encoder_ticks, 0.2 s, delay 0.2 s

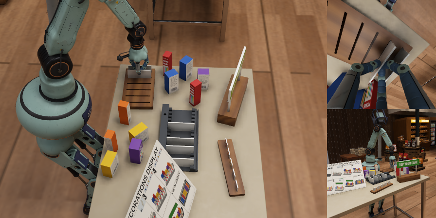R joints -31 16 132 -8 26 -55, 289 180 64, 0 0 -100, -5 100 0, 1, tips 0 -10 146, 5 5 146, -7 5 145. Torso joints 281. Base. Camera 537 -1206 1389, -7 65 -75, 100 7 -2
1701,2227,3548,1952,2348,1424,1,0,-10,146,5,5,146,-7,5,145,281,0,0,2048

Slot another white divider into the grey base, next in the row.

1743,2164,3542,1977,2413,1356,0,0,1,141,-6,-4,138,3,-2,139,281,0,0,2048
